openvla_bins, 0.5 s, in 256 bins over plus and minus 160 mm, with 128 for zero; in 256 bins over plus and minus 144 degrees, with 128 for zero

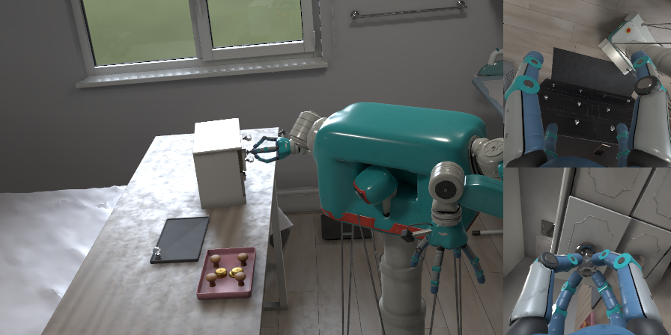R 19 -61 2299, -99 12 -1, 12 99 -5, 20, tips 0 -17 122, 17 0 122, 0 17 122, -18 0 122. L 422 223 1330, 13 91 40, -81 -14 57, 126, tips 0 73 123, 73 0 123, 0 -73 123, -73 0 123. Base. Camera 1065, -11 -91 -41

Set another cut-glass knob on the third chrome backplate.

118 129 128 128 128 128 12 128 126 129 132 129 131 129 131 130 125 129 130 128 128 128 128 128 128 255 128 128 128 128 128 128 128 128 128 128 128 128 128 128 128
